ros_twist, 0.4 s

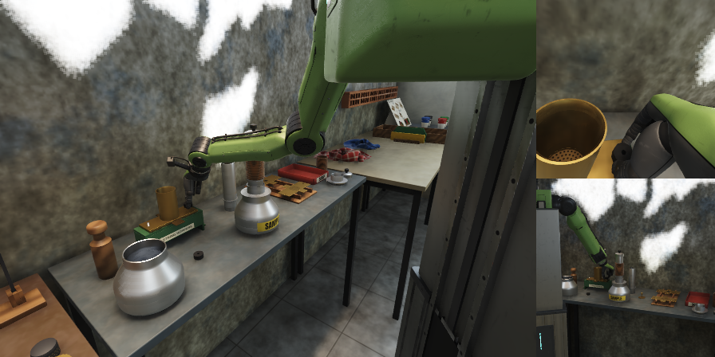R 497 -476 105, 19 8 -98, 37 -93 0, 10, tips 16 29 124, 15 66 125, 6 43 70, -10 40 62. Base. Camera 170 320 480, 8 -94 -34, -100 -7 -2

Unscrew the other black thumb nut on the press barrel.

twist: {linear: {x: 0.003, y: 0.000, z: 0.003}, angular: {x: -0.26, y: 0.44, z: 0.60}}
gripper: {position: 0.000}
thumb: {thumb_x: 0.000, thumb_y: 0.000, thumb_z: 0.000}
index: {index_x: 0.000, index_y: 0.000, index_z: 0.000}
middle: {middle_x: 0.000, middle_y: 0.000, middle_z: -0.008}
ring: {ring_x: 0.000, ring_y: 0.000, ring_z: -0.006}
cmd_vel: {linear: {x: 0.000, y: 0.000}, angular: {z: 0.000}}
